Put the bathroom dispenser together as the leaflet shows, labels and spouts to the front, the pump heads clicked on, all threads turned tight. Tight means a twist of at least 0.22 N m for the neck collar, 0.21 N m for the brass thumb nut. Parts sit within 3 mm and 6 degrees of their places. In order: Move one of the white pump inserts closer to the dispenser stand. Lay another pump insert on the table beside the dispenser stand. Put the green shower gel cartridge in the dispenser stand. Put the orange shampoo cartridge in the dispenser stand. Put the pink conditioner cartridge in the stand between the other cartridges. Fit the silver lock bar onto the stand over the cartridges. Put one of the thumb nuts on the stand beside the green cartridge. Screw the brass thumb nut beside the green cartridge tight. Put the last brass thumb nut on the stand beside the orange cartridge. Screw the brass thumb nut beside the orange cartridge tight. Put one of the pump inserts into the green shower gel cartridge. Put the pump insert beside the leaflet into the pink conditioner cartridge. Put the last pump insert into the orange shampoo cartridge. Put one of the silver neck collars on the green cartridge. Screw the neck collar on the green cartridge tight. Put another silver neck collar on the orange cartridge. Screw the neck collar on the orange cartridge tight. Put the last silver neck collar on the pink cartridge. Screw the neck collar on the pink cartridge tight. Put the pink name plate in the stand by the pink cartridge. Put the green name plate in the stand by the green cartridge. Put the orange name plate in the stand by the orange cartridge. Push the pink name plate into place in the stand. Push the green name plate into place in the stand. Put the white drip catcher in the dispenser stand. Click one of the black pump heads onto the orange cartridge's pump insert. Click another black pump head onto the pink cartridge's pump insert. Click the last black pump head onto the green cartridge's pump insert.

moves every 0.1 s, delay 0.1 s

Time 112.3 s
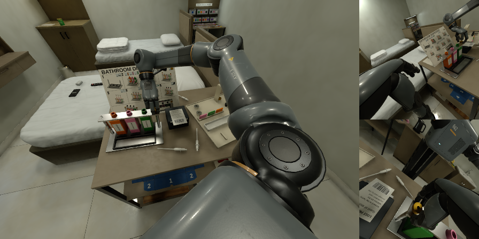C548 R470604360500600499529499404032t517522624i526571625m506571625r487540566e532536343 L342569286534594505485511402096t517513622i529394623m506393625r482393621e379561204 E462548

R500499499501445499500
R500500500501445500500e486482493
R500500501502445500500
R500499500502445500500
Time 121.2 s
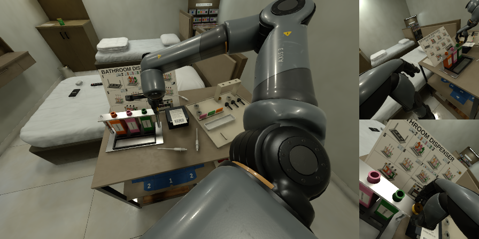C548 R470604359501600500481500598032t517522624i526571625m506571625r487540567e557519334 L343568287534594505485511402096t517513622i529394623m506393625r482393621e379560204 E462548

Rt500505500i500495500m500495500
R501500500500502501500t500505500m500495500
R500500500500503500500t500505500i500495500m500495500
R500500500500503500500t500504500i500500499m500495500
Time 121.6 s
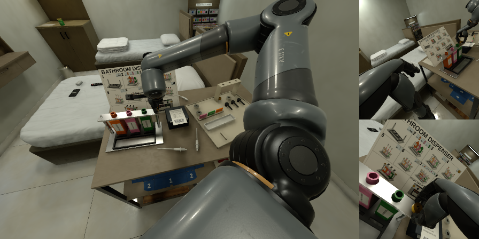C548 R470604359499600500483500599023t517527624i525567625m506566625r487540567e557519334 L342568286534594505485511402096t517513622i529394623m506393625r482393621e379560204 E462548

R500500499500504500500t500504500m500499500
R500500499500513500500t501504499i500497499m500498499
R500500500499524500500t501509497i499492499m500495497r500500498
R499501500499537500500t502512496i499491498m500494497r500500497
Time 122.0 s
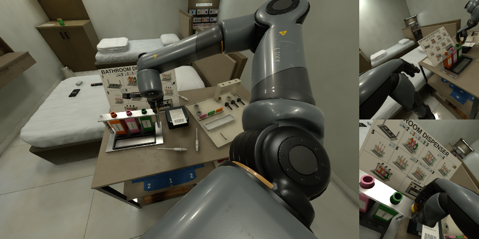C548 R470604359499600500498500600021t516529624i525567624m506565625r487540567e554518335 L342568287534594505485511402096t517513622i529394623m506393625r482393621e379560204 E462548

R499501500500548499500i499491498e454498506
R499500500500553499500t503514496m500495498r500500497
R498500501500555499500t503516495i499491498m500494498r500500497
R499500501499555499500t503517495
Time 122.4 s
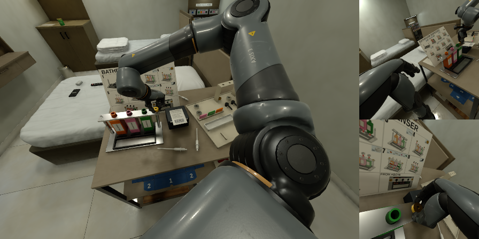C548 R471604359499600500566500576018t516529623i525566624m506563624r487540563e537519337 L343569287534594505485511402096t517513622i529394623m506393625r482393621e379561205 E462548

R499500501499555500500i499490497r500500497
R499500502500555500500
R500500502500554500500
R500500502500554500500t504516495r500501498e493518504
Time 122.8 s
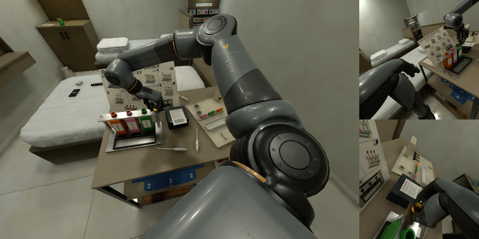C548 R470604359500600501600500502018t515530623i525566624m506563624r487540560e524526339 L342568287534594505485511402096t517513622i529394623m506393625r482393621e379560204 E462548

R500500502499555500500
R501500502499555500500
R501500502500554501500t504516495r500501498
R502500502500554501500e525507505
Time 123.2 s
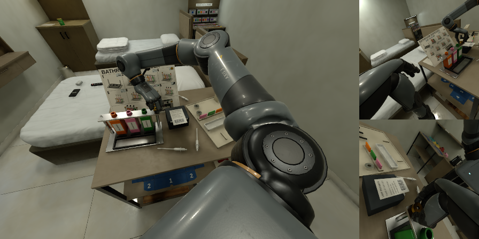C548 R470604359502600500569499427018t516530623i525566624m506563624r487541558e524535341 L343569286534594505485511402096t517513622i529394623m506393625r482393621e379560204 E462548

R502500502500555500500
R502500502500555500500
R502500501500555501500
R503500501500555501500
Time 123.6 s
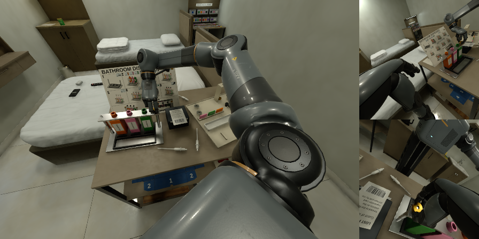C548 R470604360502600500493500400018t516530623i525566624m506563624r487542556e537537343 L343569287534594505485511402096t517513622i529394623m506393625r482393621e379560204 E462548

R503500501500555501500e551489489
R502500500500556501500
R502501500500556500500
R502500499500555500500
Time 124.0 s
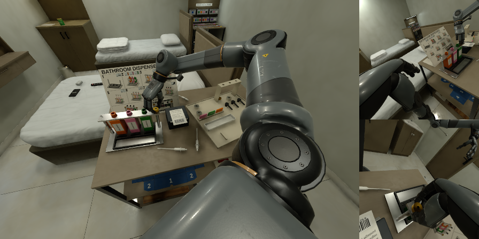C548 R471605359502600498421500439018t516530623i525566624m506563624r487542556e558533339 L343569287534594505485511402096t517513622i529394623m506393625r482393621e379560204 E462548

R502500499501553501500
R502500499501546501500t505516495r500501500
R501500499500535501500
R501500499500519501500
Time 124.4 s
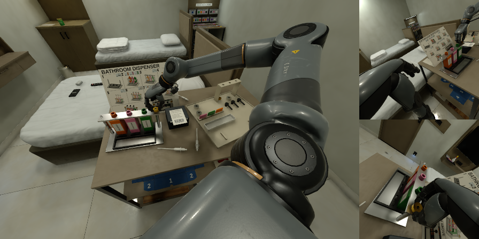C548 R471604359501600498400501508018t516530623i525566624m506563624r486542556e572529332 L343568287534594505485511402096t517513622i529394623m506393625r482393621e379560205 E462548

R501500499501506501500
R501500499501501500500
hold
hold
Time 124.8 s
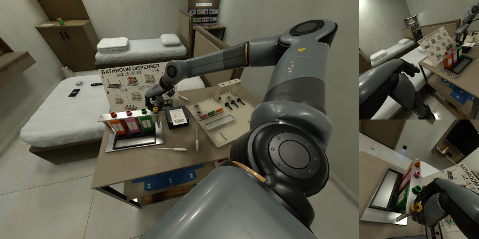C548 R471604359500600498402500519018t517530623i525566624m506563624r486543556e573527330 L343569286534594505485511402096t517513622i529394623m506393625r482393621e379560204 E462548

R500500499500499500500t503512497i499492498m500496499
R500500499500498500500t501504499i500497499m500499499
R501500499501497500500t500499500i500501500m500501500
R501500499501494500500t500499500i500501500m500501500
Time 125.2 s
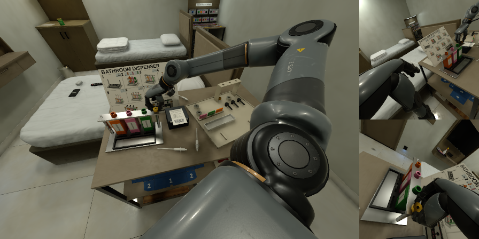C548 R471604359500600498401500517019t517529623i525567624m506563624r486543556e573527330 L342568286534594505485511402096t517513622i529394623m506393625r482393621e379560204 E462548

R500500499500486500500t500498500i500502500m500502500
R500500499500476500500t500498500i500502500m500502500
R501501500501463500500t500496500i500503500m500504500
R500501501500452500500t500497500e474509516
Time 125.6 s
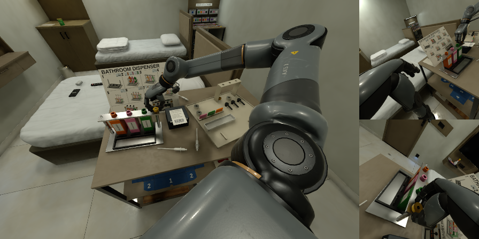C548 R471605359501600498401500489024t517527623i526570625m506566624r486543556e571529332 L342568286534594505485511402096t517513622i529394623m506393625r482393621e379560204 E462548

R499500501500447500500i500501500m500502500
R499499501501447501500i500499500
R499500500501447501500t500499500i500499500m500502500r500498504
R499499501501446500500r500499505
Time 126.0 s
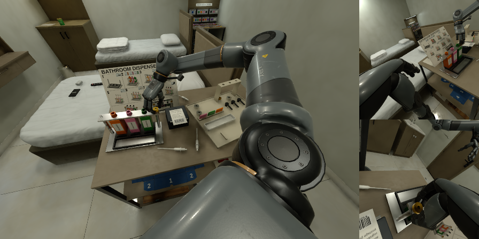C548 R471604359500600499438499422028t517525623i526571625m506569624r486543556e558534339 L343568287534594505485511402096t517513622i529394623m506393625r482393621e379560204 E462548

R500500501501447499500t500498500r500500506
R499500500501447499500r500499506e452502504
R499500500501446499500r500499505
R500499500502446500500
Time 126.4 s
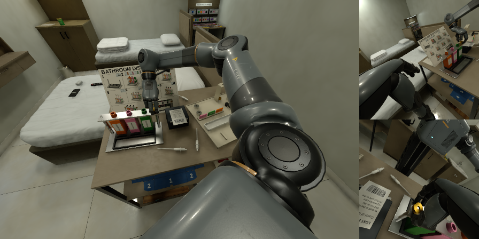C548 R470604359500600499515499401031t517523623i526570625m506570624r487541564e537537343 L342568286534594505485511402096t517513622i529394623m506393625r482393621e379560204 E462548

R500500500502447500500t500500501r500500502
R500500501502447500500e477486494
R500500501502447499500
R500499500502447499500
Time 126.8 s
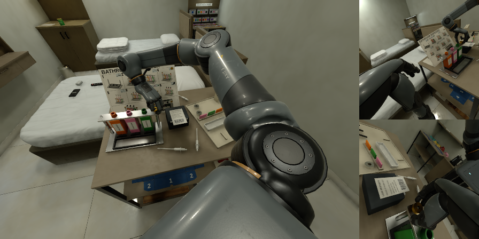C548 R470605360500600499582500443031t517523624i526570625m506570624r487541567e524534341 L342569286534594505485511402096t517513622i529394623m506393625r482393621e379561204 E462548

R501500500502446500500
R501500500501446501500
R501499500501447500500
R500499500501447500500e519479495
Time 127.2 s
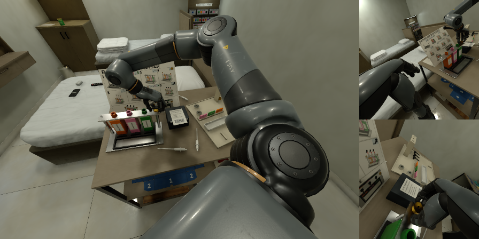C548 R470605360500600500598500521031t517523624i526570625m506570624r487541567e525527339 L343569287534594505485511402096t517513622i529394623m506393625r482393621e379561204 E462548

R500499499501447500500
R501499499500447500500
R501500499500447500500
R501500500500447501500
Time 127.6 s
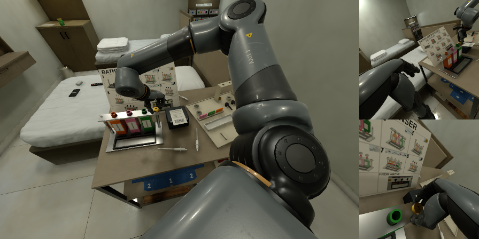C548 R470604359500600500552500586031t517523624i526570625m506570624r487541567e536520338 L343569287534594505485511402096t517513622i529394623m506393625r482393621e379561205 E462548

R502500500500448501500e549498491
R502500500500448500500
R501499499500449501500
R502500500500452501500
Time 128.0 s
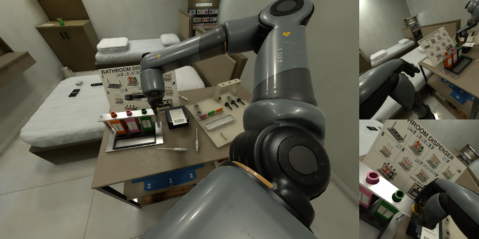C548 R470604359500600499473501596031t517523624i526570625m506570624r487541567e556519334 L342568287534594505485511402096t517513622i529394623m506393625r482393621e379560205 E462548

R502500501500458501500
R501500502499465501500
R500500502499479501500
R500500502500493501500
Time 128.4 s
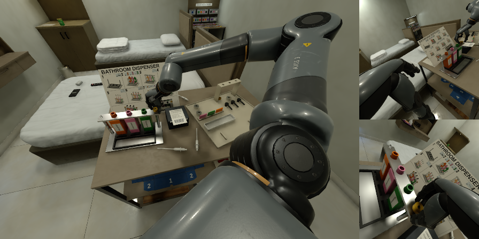C548 R471604358500600499424501565031t517523624i526570625m506570624r487541567e571524330 L342568286534594505485511402096t517513622i529394623m506393625r482393621e379560204 E462548

R500500501
hold
hold
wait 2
R501500500
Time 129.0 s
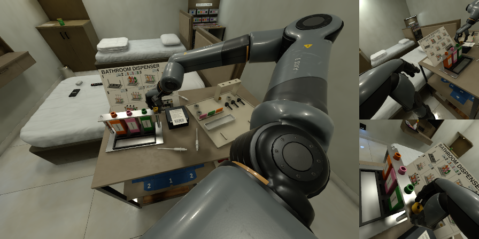C548 R471604359499600499422500563031t517523624i526570625m506570624r487541567e572525330 L342568286534594505485511402096t517513622i529394623m506393625r482393621e379560204 E462548

hold
hold
R500500500500500499500t500503500i500498500m500499501
R499500500500501499500t500506500i500495500m500496501
hold
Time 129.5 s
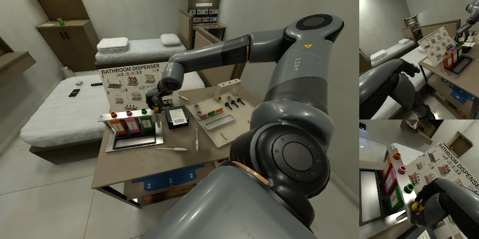C548 R471604359500600499422501563030t517523624i526570625m506570624r487541567e572525330 L342568287534594505485511402096t517513622i529394623m506393625r482393621e379560204 E462548

R500500500500502500500t500505500i500499500m500494500
R500500499500503500500t500505500i500501500m500494500
R500500499500505500500t500500499m500494500e496495500
R500500499500512499500t501507498i500495499m500496498
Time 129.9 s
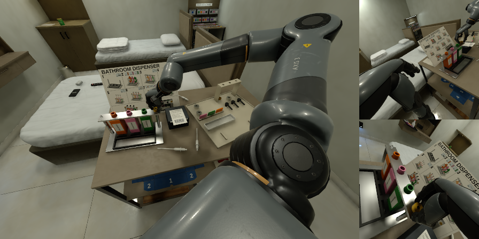C548 R471604359500600499424501566022t516529624i525568625m506565625r487541567e571524330 L342568287534594505485511402096t517513622i529394623m506393625r482393621e379560204 E462548

R500500499499522499500t502519493i499488497m500491495r500500498
R499500499500536500500t504529489i499483495m500487493r500500497
R499500499501547500500t505532486i499482494m500484492
R499499500501552500500t505531487m500485493r500500497
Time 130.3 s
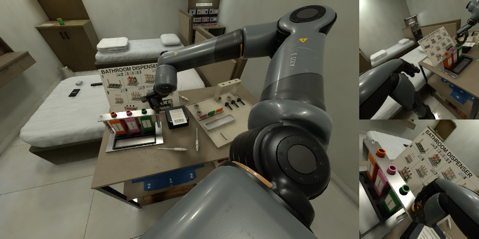C548 R471604359500600498451502587018t516531623i525567625m506563624r487541565e565521332 L342568286534594505485511402096t517513622i529394623m506393625r482393621e379560204 E462548

R498499500500553499500r500500497
R498499501500553499500
R498499501501553499500t506531487r500500497
R499499501501553499500
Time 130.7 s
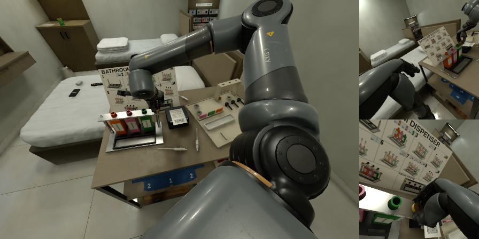C548 R470604359500600499527501596017t514531623i525566624m506563624r487541562e545519337 L343568287534594505485511402096t517513622i529394623m506393625r482393621e379560204 E462548

R499499501500553499500e461510504
R499499502500553500500t508531487r500501497
R500500502500553500500
R500499501500553500500e479515502
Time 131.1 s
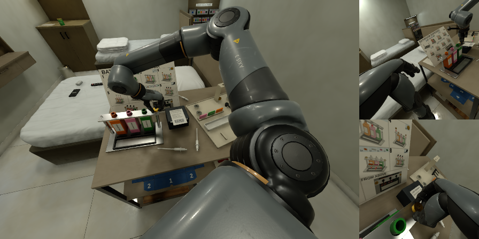C548 R470605359501600500588499547017t514531623i525566624m506563624r487541559e528524339 L343569286534594505485511402096t517513622i529394623m506393625r482393621e379561204 E462548

R500499502500553500500
R500500502500553500500r500501499
R501499502500553500500
R501499502500553500500e507515505
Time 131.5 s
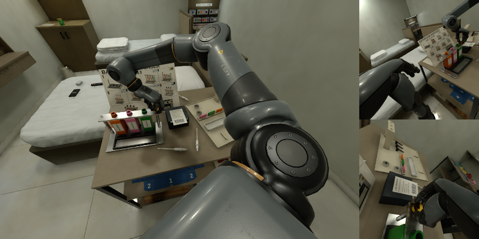C548 R470605359501600501595499470017t515531623i525566624m506563624r487542557e523532340 L343569287534594505485511402096t517513622i529394623m506393625r482393621e379561204 E462548

R502499502499552500500
R502499502499544500500
R502499501500534500500
R502499501500520501500
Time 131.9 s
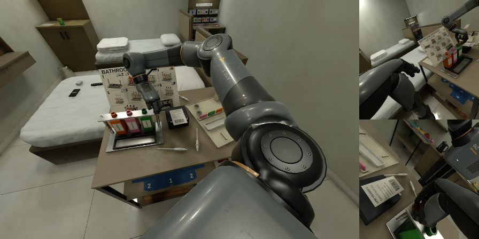C548 R470605360502600500550499413017t515531623i525566624m506563624r486543556e527537342 L343569286534594505485511402096t517513622i529394623m506393625r482393621e379561204 E462548

hold
hold
R501499501500508500500
R502499501500516500500
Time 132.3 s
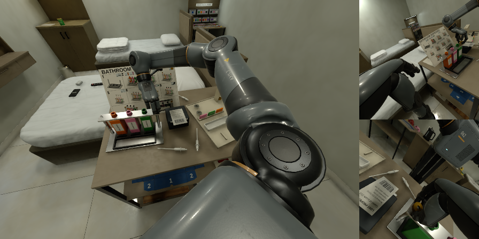C548 R470605360502600500534499406017t515531623i525566624m506563624r486543556e531538343 L343569287534594505485511402096t517513622i529394623m506393625r482393621e379560204 E462548

R502499501500523501500e517496500
R502499501500528501500t508531487
R502499501500530500500
R502499501499530500500
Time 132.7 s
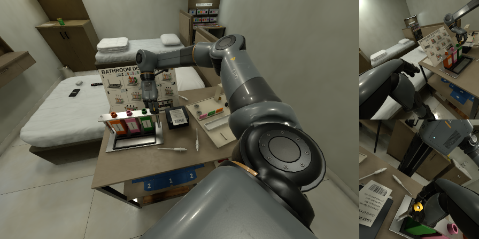C548 R470605360502600500502500400017t516531623i525566624m506563624r486543556e537537343 L343569287534594505485511402096t517513622i529394623m506393625r482393621e379561204 E462548

R502499500499530501500
R502499500500530501500
R502499500500530501500
R502499500500530501500
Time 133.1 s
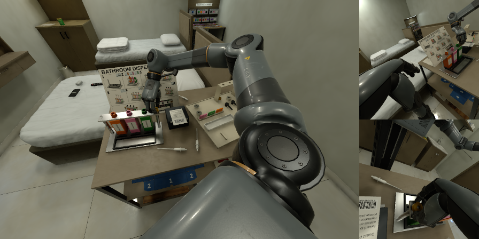C548 R470605360502600499459500409017t516531623i525566624m506563624r486543556e548536342 L343569286534594505485511402096t517513622i529394623m506393625r482393621e379561204 E462548

R502499500500530501500
R501499500500530501500
R501499500500526500500t510531486
R501499500500520500500
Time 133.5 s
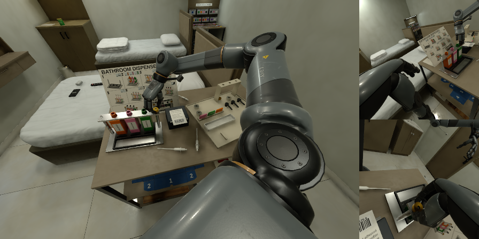C548 R471605359502600499424501435017t513531623i525565624m506564624r486543556e560534339 L343569286534594505485511402096t517513622i529394623m506393625r482393621e379561204 E462548

R501499500500512501500t513531487
hold
hold
R501499500500507500500
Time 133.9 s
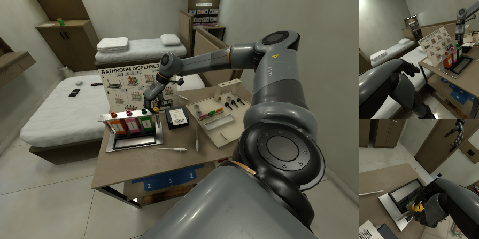C548 R471605359501600499413500450016t512531623i525565624m506564624r486543556e564533337 L343569286534594505485511402096t517513622i529394623m506393625r482393621e379561204 E462548

R501499500500514500500t514532486
R501499499500520500500e512492492
R502499498500524500500
R501499497500526500500t514531486i498482494m500490495
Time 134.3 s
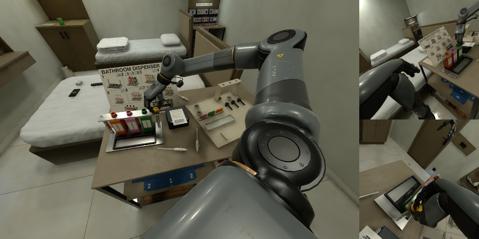C548 R471605359501600498406501466015t513532623i525566624m506560623r486543556e567532335 L343569286534594505485511402096t517513622i529394623m506393625r482393621e379560204 E462548

R501499497500526500500
R501499497500523500500
R501499494500517500500t515530486i498481493m500493497
R500499493500509500500i498480493m500499500
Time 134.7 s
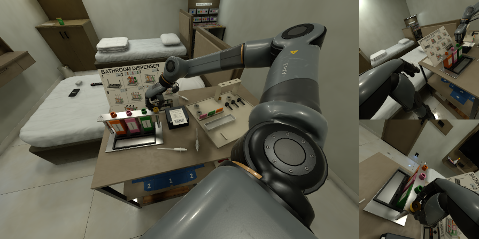C548 R471605360501600499400501501010t514534622i525567625m506554620r486543556e571529331 L343569286534594505485511402096t517513622i529394623m506393625r482393621e379560204 E462548

Rt514528487i498478492m500502502
R498499492
L500500497
Rt512522492i498483495 L500499496
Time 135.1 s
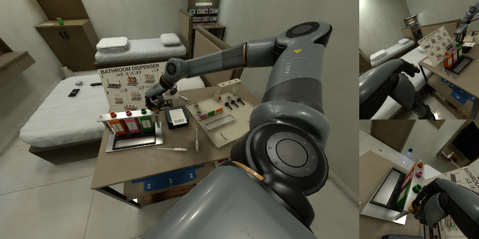C548 R471605360500600499400500509009t514535622i525567624m506553621r486543556e572528330 L342568286534594505485511402096t517513622i529394623m506393625r482393621e379560204 E462548

Rt504508498i499494499m500500499 L499499496
Rt500499500i500501500
Rt501499500i500501500m500501500
Rt502498500i500502500m500502501
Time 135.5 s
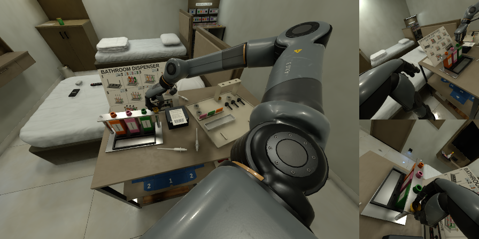C548 R471605360500600499400500509011t511533622i525568625m506554620r486543556e572528330 L342568286534594505485511402096t517513622i529394623m506393625r482393621e379560204 E462548

R499499494i500503500m500504501
R500499494t503493500i501506500m500510502r500499502 L500499499
Rt504489501i501510500m500518503r500499505
Rt504489501i501510500m500522504r500497506
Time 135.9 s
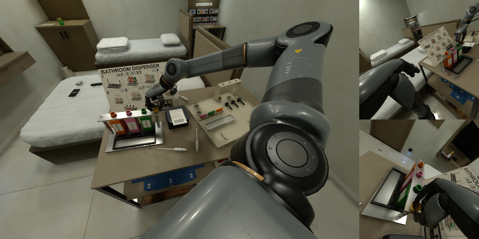C548 R471605360501600499400501510019t513529622i526572625m506557620r487542557e572528330 L342568286534594505485511402096t517513622i529394623m506393625r482393621e379560204 E462548

Rt503494501i501508500m500522504r500498506
Ri500499500m500510502r500499505
Ri500495500m500499500r500500504
Ri499493500m500494500 L501500501
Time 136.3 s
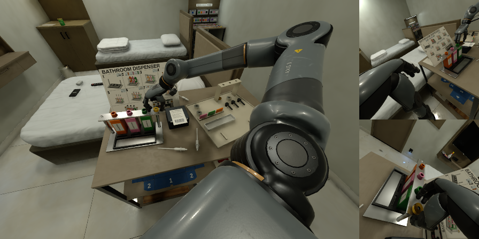C548 R471605359501600499400501509042t517521623i527580625m506579625r487540564e572528331 L342568287534594505485511402096t517513622i529394623m506393625r482393621e379560205 E462548

Ri499494500
R500498500
R500492499
R500485500
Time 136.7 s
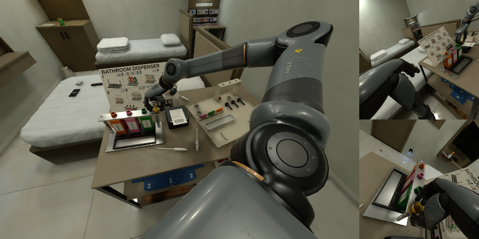C548 R471604359501600498400501509035t517521623i526573625m506573625r487540566e572528331 L342568287534594505485511402096t517513622i529394623m506393625r482393621e379560204 E462548

R500483500
R500485500
R500491500
hold
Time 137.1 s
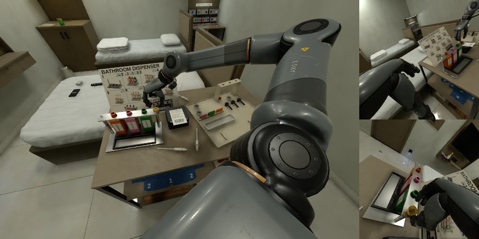C548 R471597359501600499400501509035t517521623i526572625m506573625r487540566e573527330 L342568287534594505485511402096t517513622i529394623m506393625r482393621e379560204 E462548

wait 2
Ri500502500m500499500
Rt500492502i501510502m500492496
Rt500480502i502521502m500478480
Rt500471499i502525500m500472460
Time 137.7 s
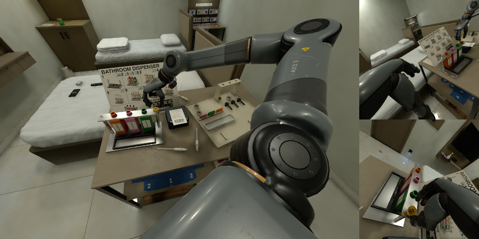C548 R471597359501600499400501509037t517519624i526575625m506571624r487540566e574527329 L342568287534594505485511402096t517513622i529394623m506393625r482393621e379560204 E462548

Rt500474497i502523497m500480460
hold
Rm500500487
Rm500500494
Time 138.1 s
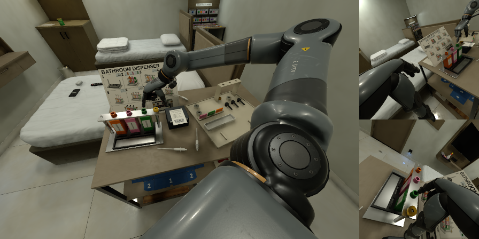C548 R471597359501600499400501509067t517490623i529603624m506543581r487540566e574527329 L342568287534594505485511402096t517513622i529394623m506393625r482393621e379560204 E462548

hold
hold
hold
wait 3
R512501501499505501500t500505501i500496501
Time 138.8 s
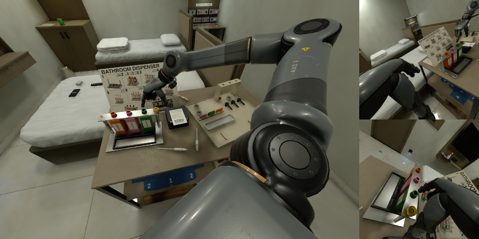C548 R471597359501600499400501509070t517487622i529605624m506543575r487540566e574527329 L342568287534594505485511402096t517513622i529394623m506393625r482393621e379560204 E462548

R526503503498510503500t500513502i499490501
R540504505497514505500t500517502i498485501
R551506506496517506500t500514501i499488500
R557507507495519506500t500511500i499489500
